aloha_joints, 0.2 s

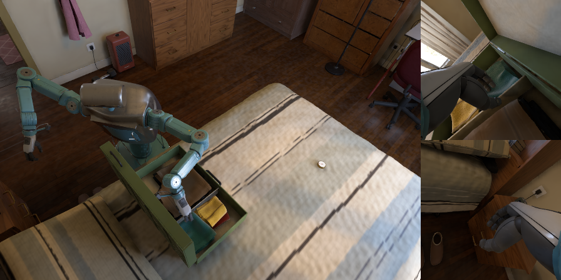R joints 61 114 -34 140 82 -51 45, 472 -375 103, -6 0 -100, 100 0 -6, 36, tips 15 21 124, 21 72 125, 4 72 125. L joints 138 71 -110 95 58 -79 78, 648 513 94, 2 3 -100, -63 -78 -3, 28, tips 15 -25 125, 21 -68 125, 4 -69 125. Torso joints 19. Base. Camera 1152 643 1409, -61 -5 -79, -18 98 7
[2.404, 1.244, -1.928, 1.665, 1.019, -1.380, 1.366, 0.29, 0.015, -0.025, 0.125, 0.021, -0.068, 0.125, 0.004, -0.069, 0.125, 1.073, 1.992, -0.585, 2.442, 1.429, -0.894, 0.785, 0.38, 0.015, 0.021, 0.124, 0.021, 0.072, 0.125, 0.004, 0.072, 0.125, 0.019, 0.000, 0.000, 0.000]

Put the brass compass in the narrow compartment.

[2.409, 1.246, -1.924, 1.668, 1.022, -1.388, 1.361, 0.29, 0.015, -0.026, 0.124, 0.021, -0.068, 0.125, 0.004, -0.068, 0.125, 1.073, 1.993, -0.585, 2.442, 1.430, -0.894, 0.785, 0.38, 0.015, 0.020, 0.125, 0.021, 0.072, 0.125, 0.005, 0.072, 0.125, 0.019, 0.000, 0.000, 0.000]
